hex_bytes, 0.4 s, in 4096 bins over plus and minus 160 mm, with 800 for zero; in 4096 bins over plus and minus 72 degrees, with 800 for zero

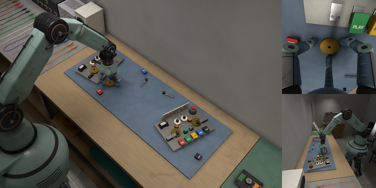R -151 1205 1082, 0 100 0, 86 0 51, 57, tips 0 -37 147, 31 19 147, -32 18 147. Base. Camera 2085, 1 77 64, 100 -2 0

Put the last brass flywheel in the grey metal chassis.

7FE80186C800800800980800800800800800800800800800800800800
